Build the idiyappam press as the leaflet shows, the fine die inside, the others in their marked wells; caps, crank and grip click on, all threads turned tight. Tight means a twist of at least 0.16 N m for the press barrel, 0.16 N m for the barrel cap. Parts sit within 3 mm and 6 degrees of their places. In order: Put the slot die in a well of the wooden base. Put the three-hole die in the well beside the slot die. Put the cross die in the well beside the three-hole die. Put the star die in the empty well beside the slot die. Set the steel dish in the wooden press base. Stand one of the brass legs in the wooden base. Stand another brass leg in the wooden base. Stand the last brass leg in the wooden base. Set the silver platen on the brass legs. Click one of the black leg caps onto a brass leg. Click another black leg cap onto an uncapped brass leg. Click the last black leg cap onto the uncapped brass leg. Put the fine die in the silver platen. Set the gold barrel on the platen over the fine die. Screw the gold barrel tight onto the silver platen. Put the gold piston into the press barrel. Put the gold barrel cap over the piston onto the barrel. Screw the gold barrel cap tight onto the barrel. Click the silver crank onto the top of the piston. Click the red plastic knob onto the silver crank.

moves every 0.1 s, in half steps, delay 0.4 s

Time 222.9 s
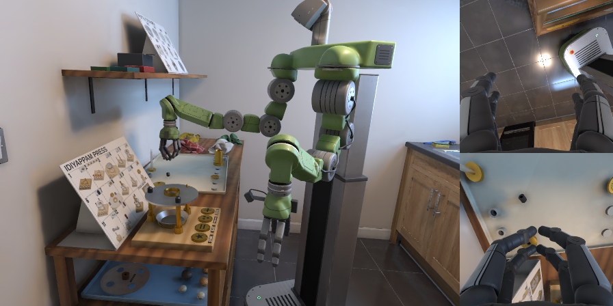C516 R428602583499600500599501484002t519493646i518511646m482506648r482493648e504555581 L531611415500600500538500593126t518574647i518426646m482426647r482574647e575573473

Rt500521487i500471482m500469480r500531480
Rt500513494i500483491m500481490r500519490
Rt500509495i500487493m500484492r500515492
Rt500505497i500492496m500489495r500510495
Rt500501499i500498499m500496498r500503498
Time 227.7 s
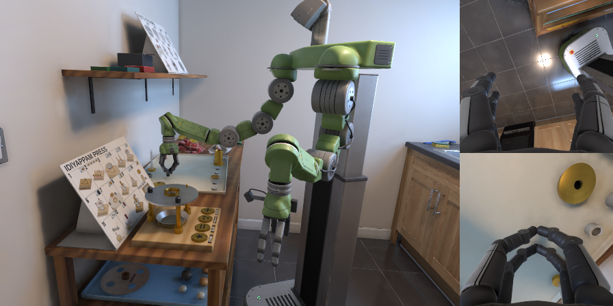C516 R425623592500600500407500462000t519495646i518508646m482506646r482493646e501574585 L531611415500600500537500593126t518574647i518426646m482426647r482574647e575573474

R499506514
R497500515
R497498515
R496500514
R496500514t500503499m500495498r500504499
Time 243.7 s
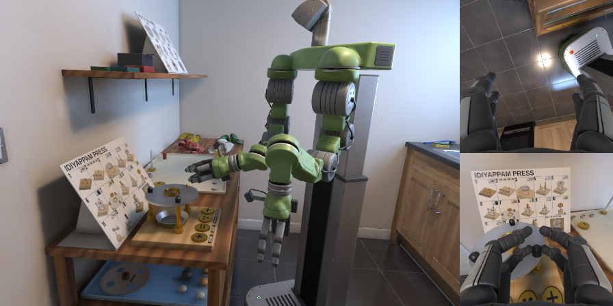C516 R466589488406529520520500598010t519487646i518513646m482514646r482486646e548573550 L531611415500600500537500593126t518574647i518426646m482426647r482574647e575573473

hold
hold
hold
R502498504
Rr500521491
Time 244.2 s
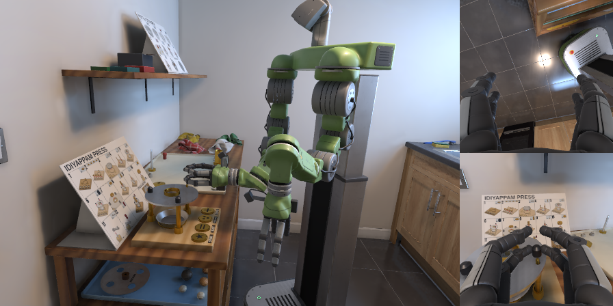C516 R464589488402502521521500598010t519487646i518513646m482514646r482486646e548578549 L531611415500600500537500593126t518574647i518426646m482426647r482574647e575573473

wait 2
Rm500478491
R502500504
R500502504
R498506505499500503500m500478490
R500510504
R501512502
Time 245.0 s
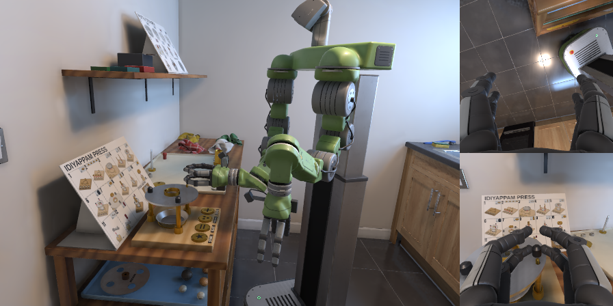C516 R464589488402502521521500598010t519487646i518513646m482514647r482486647e548578549 L531611415500600500537500593126t518574647i518426646m482426647r482574647e575573473

R501514502500500500500
R501514502
R502514504r500522490
R502512504
hold
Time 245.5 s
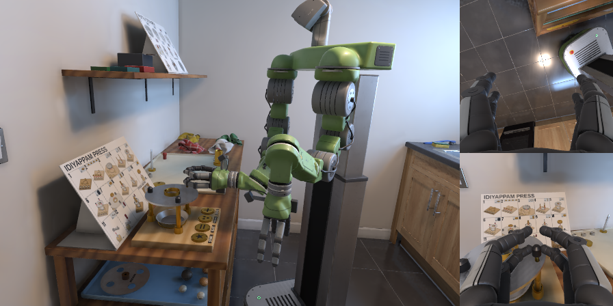C516 R464592489402501521521500598010t519487646i518513646m482514647r482486647e548579549 L531611415500600500537500593126t518574647i518426646m482426647r482574647e575573473

hold
hold
Rt500494500i500506500m500484490r500516491
Rt500489500i500512500m500491492r500509492
Rt500488500i500512500m500494493r500506493
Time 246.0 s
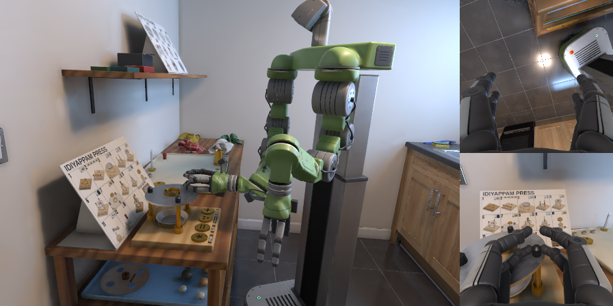C516 R464595489402501521521500598010t519487646i518513646m482514647r482486647e547580548 L531611415500600500537500593126t518574647i518426646m482426647r482574647e575573473

Rm500497495r500504495
Rm500499497r500503497
Rm500500499r500501499
R512496501m500502500r500499500
R532494496m500504501r500497501
R542492493499500494500m500505503r500495502
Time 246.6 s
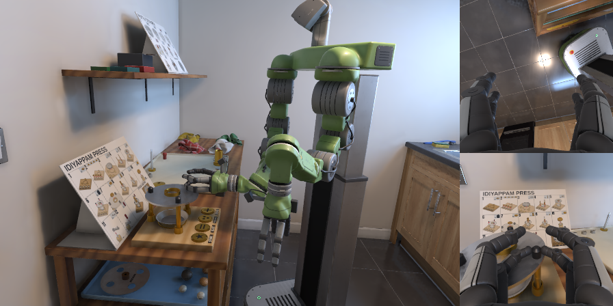C516 R463595489402501521521500598034t519475646i518524646m482515643r482485643e547580548 L531611415500600500537500593126t518574647i518426646m482426647r482574647e575573473

R532492496496500480500m500508504r500492503
R520492498492500468500m500507503r500492503
R512492501492500464500m500505502
R507492501492500461500
R505494502492500461500
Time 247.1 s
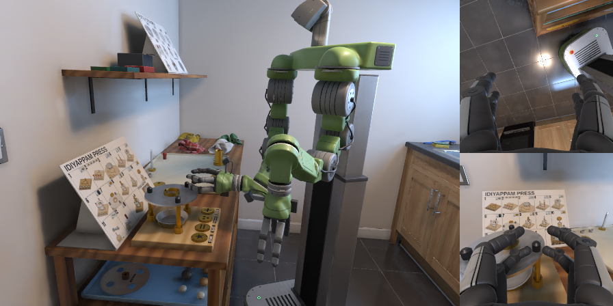C516 R468594488402503520520500598036t519474646i518526646m482518643r482482643e549579549 L531611415500600500537500593126t518574647i518426646m482426647r482574647e575573473

R507492501491500462500
R507492501491502462500
R505490502492502461500
R505492502492500461500
R505492502491500462500
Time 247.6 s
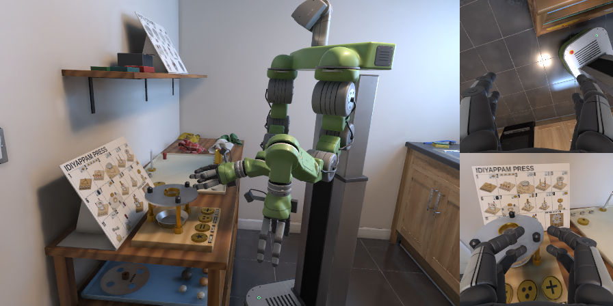C516 R472594487408535519520500598036t519474646i518526646m482525646r482475646e549574550 L531611415500600500537500593126t518574647i518426646m482426647r482574647e575573473

R504490503491500462500
R503490501492500461500
R503492501492500461500
R503492501491500462500
R504490503491500462500
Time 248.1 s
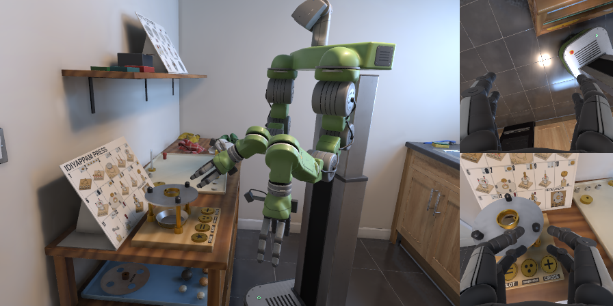C516 R474593487426565516521500598036t519474646i518526646m482525646r482474646e546568548 L531611415500600500537500593126t518574647i518426646m482426647r482574647e575573473

R502490504492500461500
R499490503492500461500
R499490503491500462500
R499490503491500462500
R501490502491500462500
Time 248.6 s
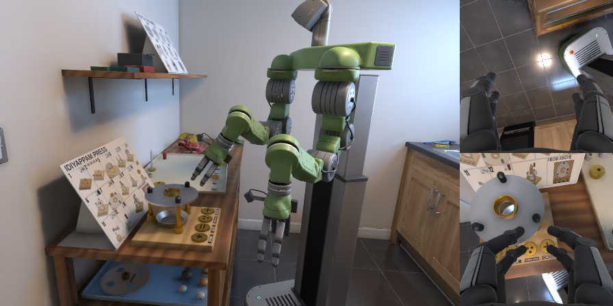C516 R475592486453588510521500598036t519474646i518526646m482525646r482474646e539560545 L531611415500600500537500593126t518574647i518426646m482426647r482574647e575573473

R499492503491500462500
R500492504492500468500
hold
R504498503500500496500
hold
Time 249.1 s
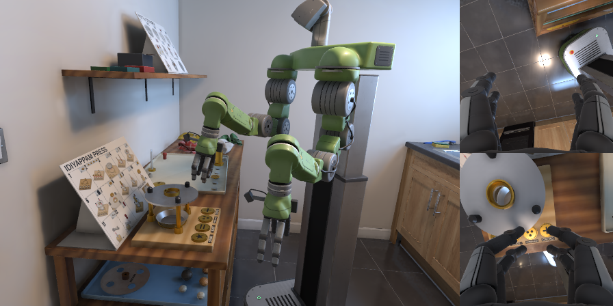C516 R476590486486599503520500598036t519474646i518526646m482525646r482474646e529551543 L531611415500600500537500593126t518574647i518426646m482426647r482574647e575573473

hold
R489496506t500504500i500496500m500495500r500504500
R477498508
R464510513i500496500
R457528514t500504500i500496500m500496500r500504500
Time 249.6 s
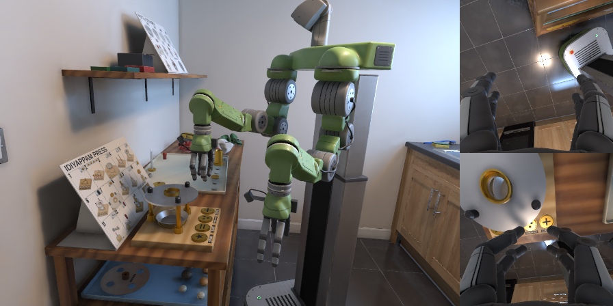C516 R476589486500600500520500598036t519474646i518526646m482525646r482474646e525548542 L531611415500600500537500593126t518574647i518426646m482426647r482574647e575573473

R469534510t500501500i500498500r500502500
R485532506t500508498i500488496m500487496r500512496
R497520504t500500501i500499500m500499500r500501500
Rt500508498i500489497m500489496r500511497
R502498504t500498501i500504502m500506502r500496502
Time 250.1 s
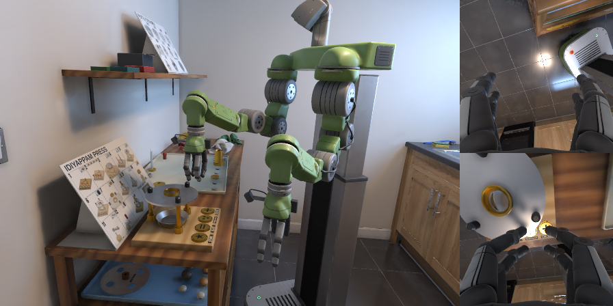C516 R469592488501600500520500598027t519478646i518521646m482521646r482478646e521548542 L531611415500600500537500593126t518574647i518426646m482426647r482574647e575573473

hold
hold
hold
Rt500504500i500496500m500496500r500504500
Rr500504500
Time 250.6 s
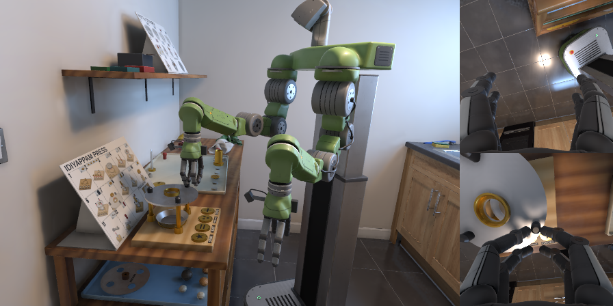C516 R467596488500600500520500598013t519484645i518513644m482512644r482487644e520551542 L531611415500600500537500593126t518574647i518426646m482426647r482574647e575573473

Ri500496500
Rt500504500i500496500m500495500r500504500
Rt500504500i500496500m500496500r500504500
Rt500499500i500501500m500496500
Rt500505498i500491496m500493497r500507497
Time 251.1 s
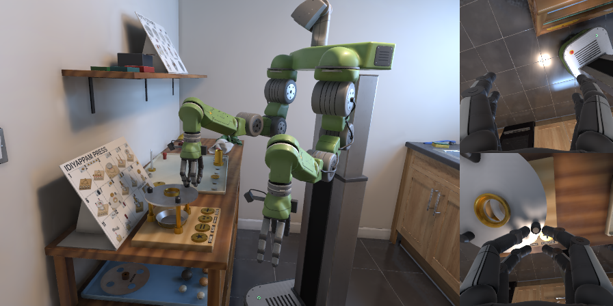C516 R467597488500600500520500598016t519484646i518516646m482516646r482484646e520551542 L531611415500600500537500593126t518574647i518426646m482426647r482574647e575573473

hold
R502504504t500507498i500490497m500494497r500506497
R502510504i500494499r500503499
R502518504
R502526504
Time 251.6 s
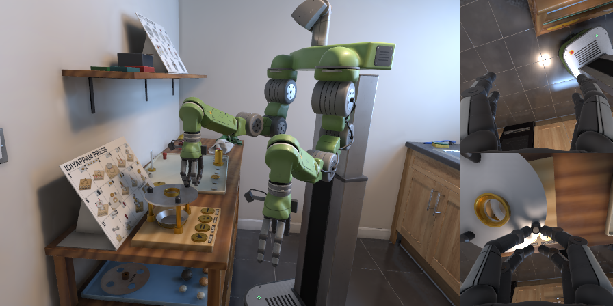C516 R467596488500600500520500598013t519485646i518514646m482510646r482489646e520551542 L531611415500600500537500593126t518574647i518426646m482426647r482574647e575573473

R502534504
R500540504i500493498
R500542504
Ri500493499
R501540506
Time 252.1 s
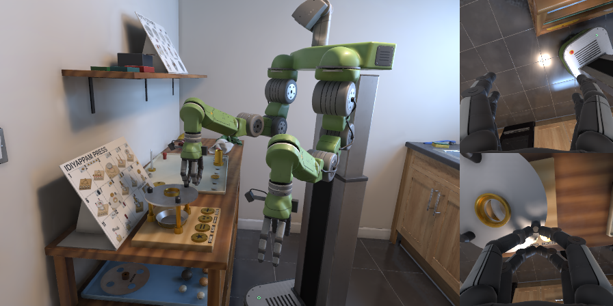C516 R467597488499600500521501598007t518488646i518511645m482506644r482493644e520552542 L532611415500600500537500593126t518574647i518426646m482426647r482574647e575573473

hold
hold
R501514506t500502500i500496500m500499500r500501500
R501494506t500501500i500499500m500499500r500501500
R498490505t500499500i500501500m500501500r500499500
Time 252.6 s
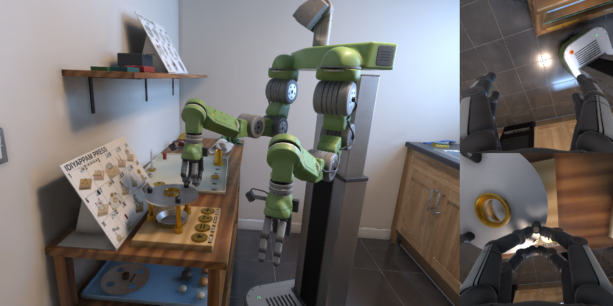C516 R467598488497600499521502598007t518488645i518512644m482506644r482493644e520553542 L532611415500600500537500593126t518574647i518426646m482426647r482574647e575573473

R500488504t500498500i500502500m500502500r500498500
R503478505t500497500i500502500m500503500r500497500
R505466504t500497500i500504500m500505500r500495500
R504462503t500497500i500504501m500508501r500492501
R503468501t500497501m500508502r500492502
R501480502t500497501i500503502m500507502
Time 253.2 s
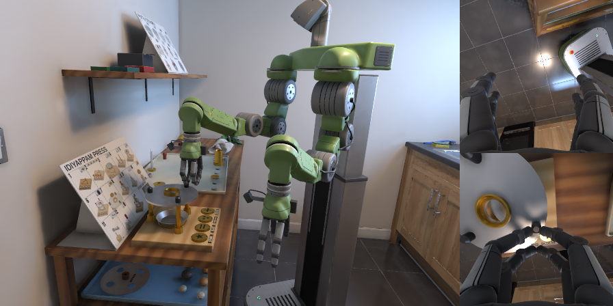C516 R466596488500600500520500598009t518487645i518513644m482508644r482492644e520551542 L531612415501600500537500593126t518574647i518426646m482426647r482574647e575573473

Rr500496501
Ri500502501
hold
Rt500499500m500501500
Rt500492503i500508503m500509503r500492503
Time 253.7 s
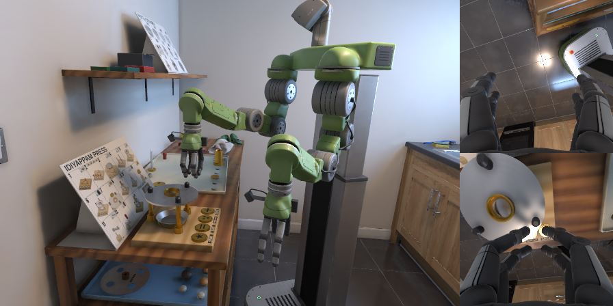C516 R467589488500600500520500598018t518483646i518517646m482516646r482483646e519546541 L531611415500600500537500593126t518574647i518426646m482426647r482574647e575573473

Rt500474505i500526505m500526505r500474505
Rt500460504i500544503m500544503r500456503
Rt500456498i500547498m500546498r500453498
Rt500469495i500533495m500533495
Rt500483495i500517495
Rt500493498
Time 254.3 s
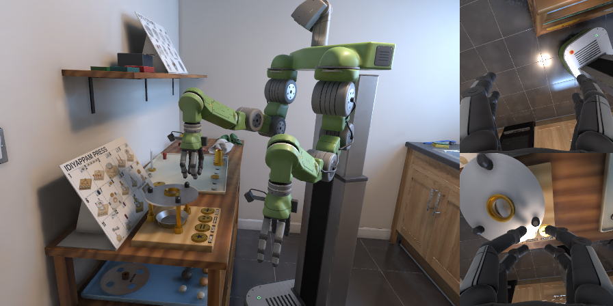C516 R467589488500600500520500598038t518473649i518526649m482527649r482473649e519546541 L531611415500600500537500593126t518574647i518426646m482426647r482574647e575573473

Rr500498499
hold
Rm500501500 B500500501
B500502509
B501505525
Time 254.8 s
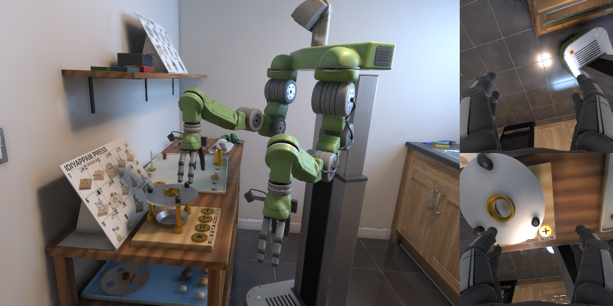C516 R467589488500600500520500598126t518428647i518572647m482572647r482428648e519546541 L531611415500600500537500593126t518574647i518426646m482426647r482574647e575573473

B502508543
B503511558
B503513565
B503513567
B503512563
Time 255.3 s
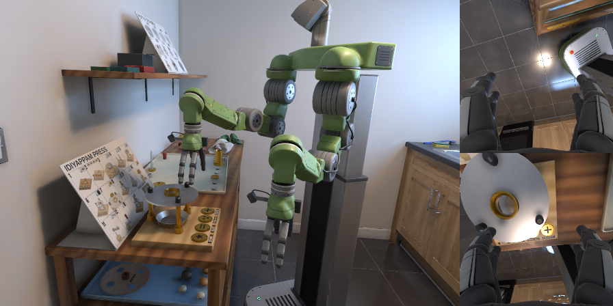C516 R468589484500600500518500598126t518426647i518574647m482574647r482426647e519546538 L535611413501600500535500594126t518574647i518426646m482426647r482574647e577573472

B502510554
B502507539
B501504521
hold
hold
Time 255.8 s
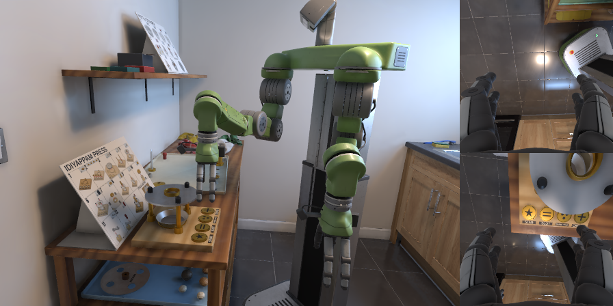C516 R484589451500600500495500600126t518426647i518574647m482574647r482426647e521546516 L565612396500600500513500599126t518574647i518426646m482426647r482574647e593573465

hold
hold
hold
R489498518500510500500t500504500i500496500m500497500r500503500
R474498539500520500500t500509500i500491500m500491500r500509500
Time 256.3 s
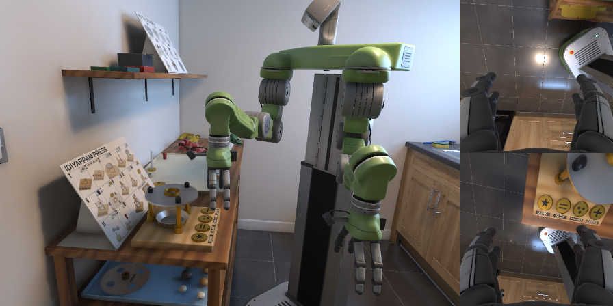C516 R491589442500600500488500599126t518426647i518574647m482574647r482426647e523546509 L576611393500600500505500600126t518574647i518426646m482426647r482574647e598573463

R460500562500528500500t500512500i500488500m500489500r500511500
R452502575500534500500t500510500i500489500m500489500r500511500
R451504581500538500500t500508500i500489500m500490500r500510500
R453504581500538500500t500506500i500489500m500490500r500510500
R455506581502538500500t500505500i500489500m500490500r500510500
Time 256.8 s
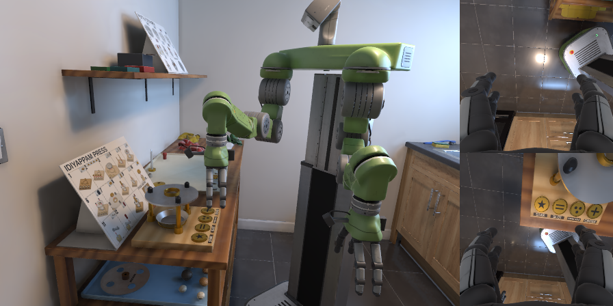C516 R489588445500600500495500600124t518430647i518570647m482570647r482430647e523547512 L576611393500600500505500600126t518574647i518426646m482426647r482574647e598573463

R457506580502538500500t500506500i500489500m500490500r500510500
R457506580502538500500t500507500i500489496m500490499r500511499
R457506582502538500500t500508500i500488492m500489495r500511495e494520537 Le500498498
R459508584500538500500t500508499i500488486m500489490r500511489
R459508584500538500500t500508497i500490487m500487485r500512485
